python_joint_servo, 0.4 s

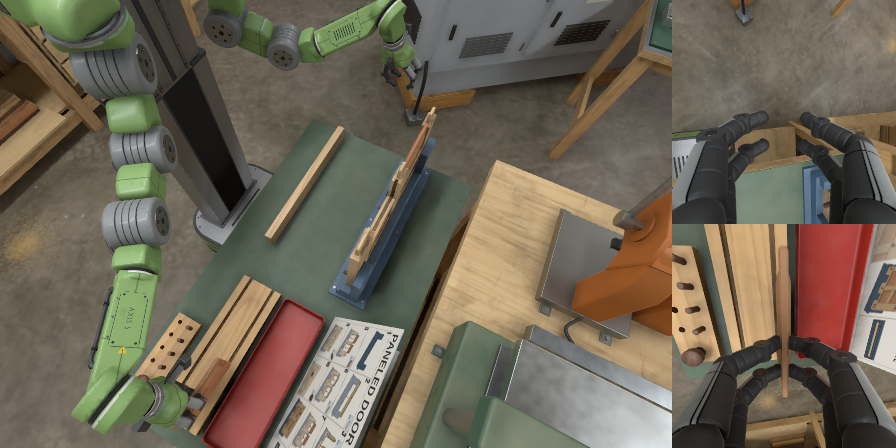R joints 54 37 40 25 145 119 87, 456 -670 132, 13 -1 -99, 99 0 13, 1, tips 19 -8 145, 18 10 144, -18 9 144, -18 -8 144. L joints 21 -23 79 66 126 128 -71, 497 389 171, 26 25 -93, 97 -7 25, 34, tips 18 25 147, 18 -25 146, -18 -25 146, -18 25 146. Torso joints 669. Base. Camera 712 -497 972, -19 38 -91, 88 47 1
right.servo_j([0.943, 0.650, 0.690, 0.432, 2.538, 2.082, 1.513])
right.gripper.move(0.001)
right.move_thumb(0.019, -0.008, 0.145)
right.move_index(0.018, 0.010, 0.144)
right.move_middle(-0.018, 0.009, 0.144)
right.move_ring(-0.018, -0.008, 0.144)
left.servo_j([0.359, -0.398, 1.372, 1.153, 2.201, 2.230, -1.246])
left.gripper.move(0.034)
left.move_thumb(0.018, 0.025, 0.147)
left.move_index(0.018, -0.025, 0.146)
left.move_middle(-0.018, -0.025, 0.146)
left.move_ring(-0.018, 0.025, 0.146)
torso.move(0.669)
base.move(0.000, 0.000, 0.000)

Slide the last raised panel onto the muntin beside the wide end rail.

right.servo_j([0.943, 0.647, 0.691, 0.433, 2.539, 2.081, 1.512])
right.gripper.move(0.000)
right.move_thumb(0.019, 0.015, 0.132)
right.move_index(0.018, -0.020, 0.126)
right.move_middle(-0.018, -0.019, 0.127)
right.move_ring(-0.018, 0.021, 0.126)
left.servo_j([0.359, -0.396, 1.367, 1.153, 2.204, 2.225, -1.242])
left.move_middle(-0.018, -0.026, 0.146)
left.move_ring(-0.018, 0.024, 0.146)
torso.move(0.691)
